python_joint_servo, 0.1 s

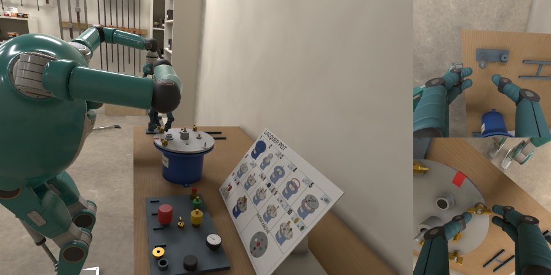R joints 97 35 -64 107 -95 98 143, 410 2 191, 1 0 -100, -62 79 -1, 36, tips 0 -27 146, 12 25 147, -12 25 147. L joints 94 108 -74 115 -75 83 28, 395 423 249, 1 0 -100, 100 -1 1, 34, tips 0 26 145, 12 -25 147, -12 -25 146. Torso joints 434. Base. Camera 296 -1024 561, 27 89 -37, 96 -26 9
right.servo_j([1.697, 0.619, -1.121, 1.868, -1.660, 1.710, 2.491])
right.gripper.move(0.036)
right.move_thumb(0.000, -0.027, 0.146)
right.move_index(0.012, 0.025, 0.147)
right.move_middle(-0.012, 0.025, 0.147)
left.servo_j([1.645, 1.890, -1.300, 2.013, -1.314, 1.443, 0.494])
left.gripper.move(0.034)
left.move_thumb(0.000, 0.026, 0.145)
left.move_index(0.012, -0.025, 0.147)
left.move_middle(-0.012, -0.025, 0.146)
torso.move(0.434)
base.move(0.000, 0.000, 0.000)

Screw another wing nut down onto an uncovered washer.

right.servo_j([1.716, 0.627, -1.103, 1.876, -1.633, 1.728, 2.499])
right.gripper.move(0.037)
right.move_thumb(0.000, -0.029, 0.146)
left.servo_j([1.645, 1.891, -1.299, 2.014, -1.314, 1.443, 0.495])
left.move_thumb(0.000, 0.026, 0.146)
left.move_index(0.012, -0.025, 0.146)
